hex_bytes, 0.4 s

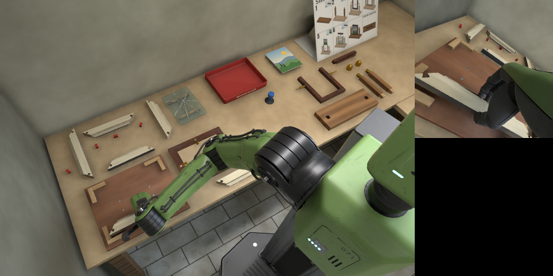R -218 1046 364, -2 100 2, -46 -2 89, 23, tips 15 26 124, 24 63 126, 6 64 125, -10 43 56. Base. Camera 1922, 1 84 54, 100 -1 0

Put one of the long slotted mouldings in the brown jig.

8057F68F0800800800EA8800800800800800800800800800800800800800800800
